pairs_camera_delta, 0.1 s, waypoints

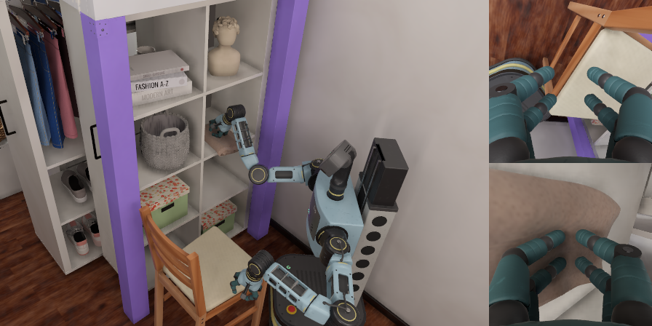R -147 -163 2131, -49 32 81, -49 -87 5, 11, tips 18 -13 131, 19 13 131, -19 13 131, -19 -13 131. L -5 473 1575, -27 63 73, -88 -46 7, 35, tips 18 26 131, 19 -25 131, -19 -25 131, -19 25 131. Camera 1955, 9 -79 -61

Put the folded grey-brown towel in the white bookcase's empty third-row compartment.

R: position x=-15 y=-8 z=+13 rotation rx=+0.3 ry=-0.2 rz=+0.4 grip=+2 thumb thumb_x=+0 thumb_y=-2 thumb_z=+1 index index_x=+0 index_y=+0 index_z=+0 middle middle_x=+0 middle_y=+0 middle_z=+0 ring ring_x=+0 ring_y=-3 ring_z=+2 | L: position x=+0 y=+0 z=+0 grip=-1 thumb thumb_x=+0 thumb_y=+0 thumb_z=+0 index index_x=+0 index_y=+0 index_z=+0 middle middle_x=+0 middle_y=+0 middle_z=+0 ring ring_x=+0 ring_y=+0 ring_z=+0
